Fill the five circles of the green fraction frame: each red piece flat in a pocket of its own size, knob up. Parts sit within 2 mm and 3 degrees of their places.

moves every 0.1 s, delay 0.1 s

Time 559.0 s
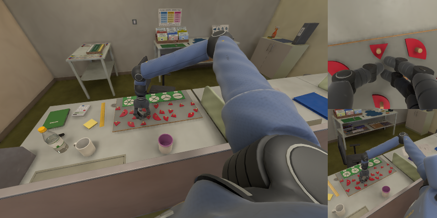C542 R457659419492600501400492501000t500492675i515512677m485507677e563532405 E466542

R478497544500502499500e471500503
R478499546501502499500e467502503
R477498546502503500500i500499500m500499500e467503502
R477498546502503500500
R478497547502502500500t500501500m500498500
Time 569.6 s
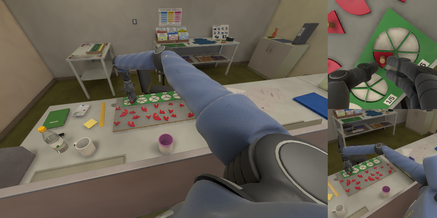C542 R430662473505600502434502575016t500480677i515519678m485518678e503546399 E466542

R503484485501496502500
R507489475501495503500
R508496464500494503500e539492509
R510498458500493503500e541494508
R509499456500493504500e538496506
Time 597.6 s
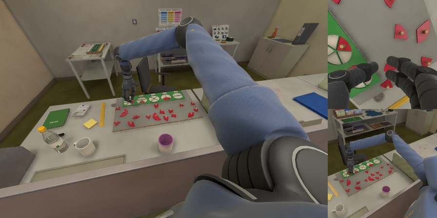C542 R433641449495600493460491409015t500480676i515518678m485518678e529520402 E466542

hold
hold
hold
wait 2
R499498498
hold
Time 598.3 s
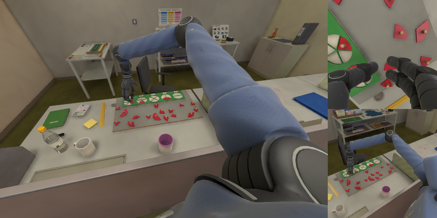C542 R433641449495600493460491409015t500480676i515518678m485518678e529520402 E466542

hold
hold
R497498498500503500500
R493498495500506500500
R485499491501509499500
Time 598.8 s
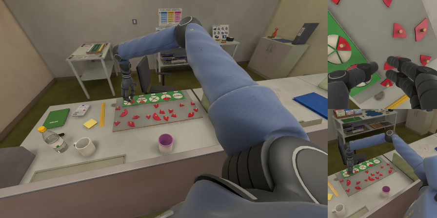C542 R432641448495600493456491411015t500480676i515518678m485518678e528521402 E466542

R477501487501512499500e480506498
R471511483501513499500
R470522483500513499500
R476532486500512500500
R483536490501511500500
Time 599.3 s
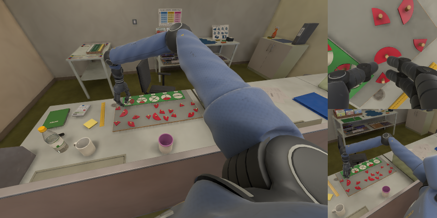C542 R418651441495600494436492423015t500480676i515518678m485518678e517529402 E466542

R493527495501507500500
R497513497
R499503498
hold
hold
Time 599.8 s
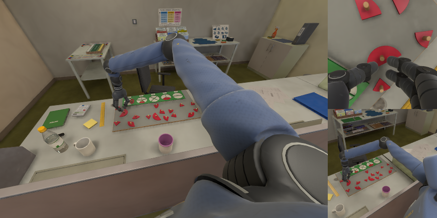C542 R416659439495600495432493427015t500480676i515518678m485518678e515535402 E466542

hold
R500506498
R500512498500501500500
R500513498
R500511498500500500500t500504500i500496500m500496500e493509499
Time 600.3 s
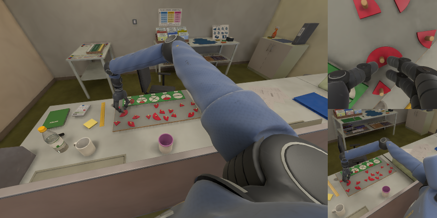C542 R416663439495600495431493428015t500480676i515518678m485518678e514538402 E466542

R500507498i500495500m500495500e494506499
R499503499t500504500e495504499
R500500499t500504500i500495500m500495500e496503499
Rt500504500i500495500m500495500e498505500
Rt500501500i500498500m500495500
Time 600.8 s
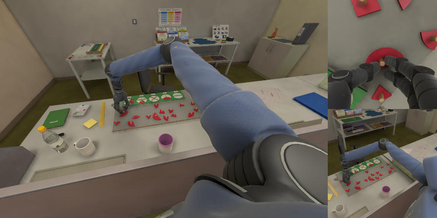C542 R416666439495600495431493428004t500485677i515513679m485511678e513538402 E466542

Rm500499500
R500494499t500503498i500497498m500499499
R501487499500499500500t500505498i500496498
R505478501500494500500m500499499
R512473505500489500500
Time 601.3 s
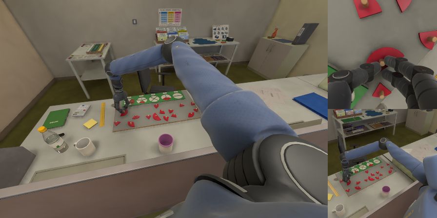C542 R417662440495600495434493425001t500486676i515512678m485509677e515536402 E466542

R524480511500485501500t500503499
R534490517499483501500i500495499e518488502
R540497520499482500500
R540497522500482500500
R542498522499482501500e522503504
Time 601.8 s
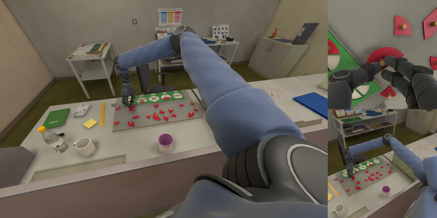C542 R435656449495600493461492408001t500486676i515512679m485508677e527527403 E466542

R541498521499482501500e522507504
R542499521500481500500e518506503
R542498521500481500500e516505502
R541497521500482500500e516507502
R541498521499482500500
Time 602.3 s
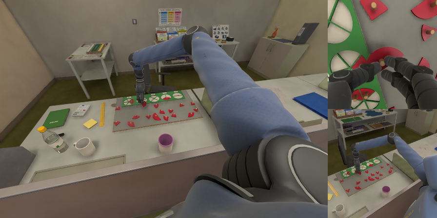C542 R458656462497599490496490401001t500486676i515512679m485508677e540529404 E466542

R541499521499482500500
R541499521500482500500e509509502
R541498521500481499500e508508501
R542499521499481499500
R540497521499482500500
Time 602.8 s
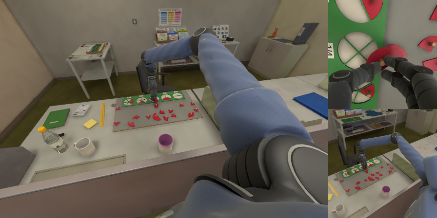C542 R481656474501599488532488406001t500486676i515512679m485508677e547529405 E466542

R540497521500482500500e501506501
R542498521500481499500e501510501
R542499520500482499500
R541499521500482499500
R541498521499482499500e492515502
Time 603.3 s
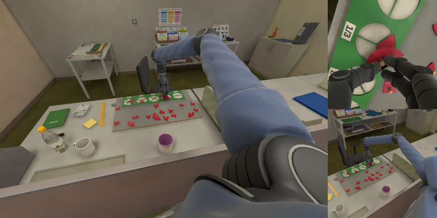C542 R505656487505599488562487423001t500486676i515512679m485508677e550530405 E466542

R541498520499481499500e492516502
R542498520500481499500e492515502
R540497520500482499500e490519502
R538499519500482499500e488520502
R530503514500483498500e486519502
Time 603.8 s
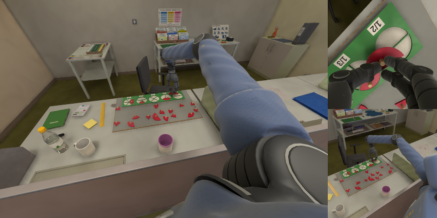C542 R528656499510599489585485450001t500486676i515512679m485508677e549536405 E466542

R520504509500485498500e485518502
R510508503500490499500e488521502
R503509499e490521502
R500505498e490517502
hold
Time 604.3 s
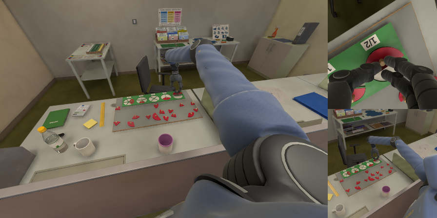C542 R533661502513599491592484463001t500486676i515512679m485508677e547542406 E466542

R500499497
R500498497
hold
R501501496499503500500
R502503495498507501500
R501503496
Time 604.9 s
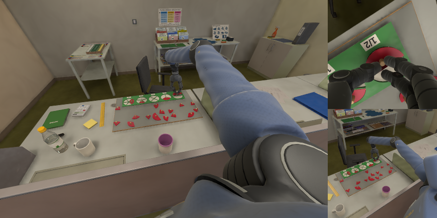C542 R533662502513599489590484460001t500486676i515512679m485508677e545544406 E466542

R501501497
R500500498
R500499500
R500499499
R500500497t500502500i500496498
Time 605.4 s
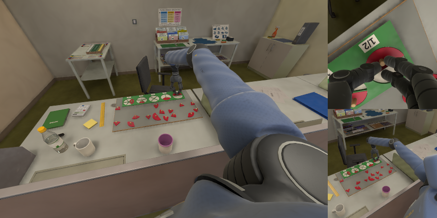C542 R533663502512599488589484458001t500487676i515512679m485508677e543546406 E466542

R501500496t500501500i500499499
R501500496t500499500i500501500m500501500
Rt500497500i500502500m500503500
R501498496t500496500i500503500m500504500
R501493496t500495500i500504500m500505500
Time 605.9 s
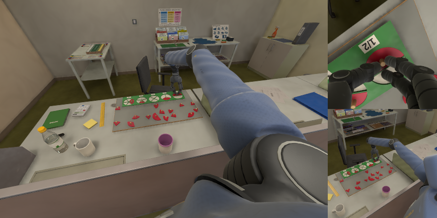C542 R533664502512599488589484458004t500485676i515514679m485510677e544546406 E466542

R501487496500501500500t500495500i500504500m500506501
R505482492501502500500t500498500m500506501
R511481486502503501500i500501499
R519486478502504501500
R524494472501504501500
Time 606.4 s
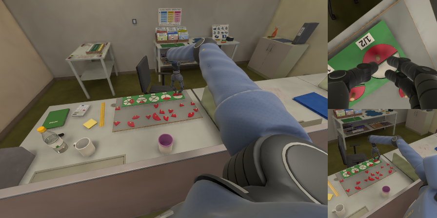C542 R537657499511599490588486454014t500481676i515518678m485517678e562535404 E466542

R528498468502505502500
R531498465502505502500
R533497463502505501500
R534497462502505501500
R533498462501505502500
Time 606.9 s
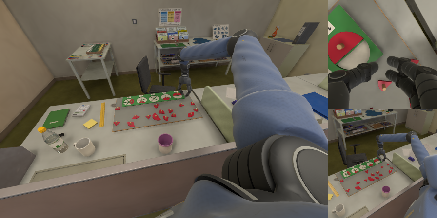C542 R553657481508599494583490446015t500481676i515518678m485518678e599530394 E466542

R531499465501505502500
R524502473502505501500e533505484
R514506484501504500500
R505505492500502500500
R501502497
